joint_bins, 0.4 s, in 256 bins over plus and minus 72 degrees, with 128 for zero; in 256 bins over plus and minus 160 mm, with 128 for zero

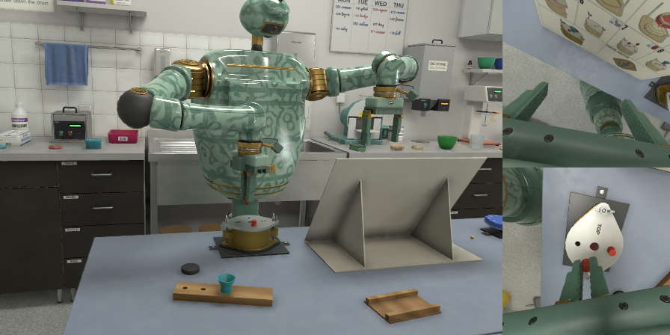R joints 76 47 -93 132 -143 106 135, 311 -165 139, 0 -1 -100, 99 15 0, 12. L joints 114 56 -103 121 136 -107 98, 383 240 296, 0 0 -100, 0 -100 0, 110. Torso joints 425. Base. Camera 1243 -685 443, -85 48 -20, 48 87 4

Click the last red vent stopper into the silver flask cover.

122 122 122 126 120 124 127 16 128 128 128 128 128 128 128 255 128 128 128 128
